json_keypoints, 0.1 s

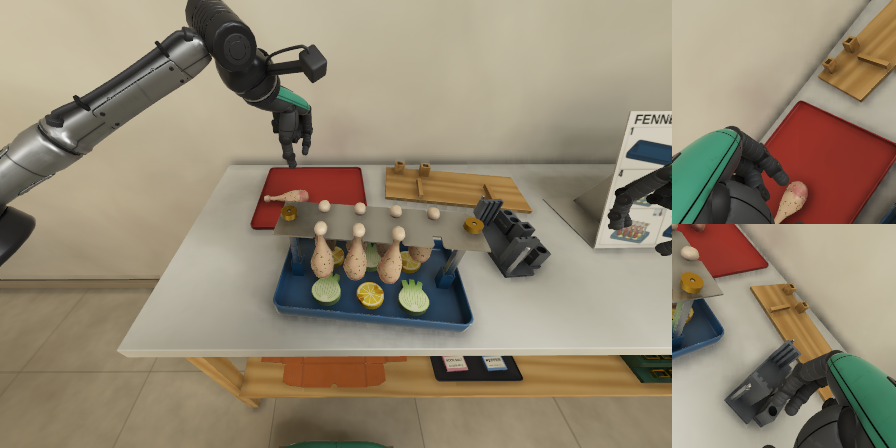R 386 -416 210, -1 0 -100, 94 33 -1, 35, tips 15 22 124, 23 72 125, 6 71 125, -10 40 66, -21 39 60. L 588 73 217, 0 -1 -100, -93 36 0, 22, tips 15 -21 125, 15 -73 125, 7 -44 74, -10 -40 66, -21 -39 60. Base. Head 0 34. Camera 160 0 444, 72 0 -69, 0 -100 0
{"right": {"points": [386.8, -416.1, 330.4, 360.3, -424.9, 210.6, 411.8, -406.9, 210.2], "thumb": [14.9, 21.9, 124.1], "index": [23.5, 71.6, 125.3], "middle": [6.1, 71.4, 125.2], "ring": [-9.8, 40.3, 66.1], "little": [-21.1, 39.0, 59.7]}, "left": {"points": [587.7, 73.8, 337.2, 568.4, 80.5, 217.2, 607.6, 65.2, 217.4], "thumb": [14.8, -21.1, 124.8], "index": [14.7, -72.9, 125.5], "middle": [6.6, -43.6, 73.7], "ring": [-9.6, -40.0, 66.0], "little": [-21.5, -39.1, 59.8]}, "base": [0.0, 0.0, 0.000], "head": [0.002, 0.601]}

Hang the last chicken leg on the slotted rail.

{"right": {"points": [386.8, -416.2, 330.3, 360.2, -425.1, 210.5, 411.8, -407.0, 210.2], "thumb": [14.9, 21.1, 124.2], "middle": [6.2, 71.8, 125.2], "ring": [-9.9, 40.0, 65.6], "little": [-20.9, 38.9, 59.7]}, "left": {"points": [623.8, 110.8, 320.9, 603.8, 115.8, 200.8, 644.4, 103.9, 201.0], "thumb": [14.8, -20.9, 124.8], "index": [14.5, -72.9, 125.5], "middle": [6.6, -43.6, 73.9], "ring": [-9.6, -40.0, 66.1], "little": [-21.3, -39.1, 59.9]}, "base": [-0.1, 0.0, 0.000], "head": [-0.001, 0.601]}
